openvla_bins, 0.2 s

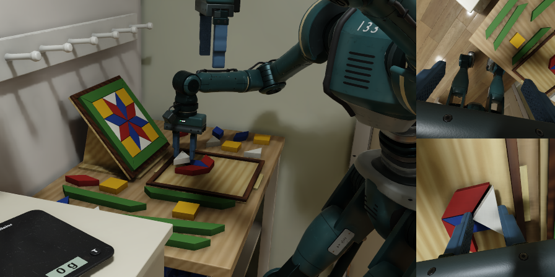R -69 44 1354, -5 94 34, -96 -14 25, 37. L 6 -153 859, -4 94 35, -20 -35 92, 110. Base. Camera 567, 4 -94 -35

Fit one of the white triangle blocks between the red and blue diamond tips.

128 129 129 128 128 128 77 128 128 128 128 128 128 255 128 128 128
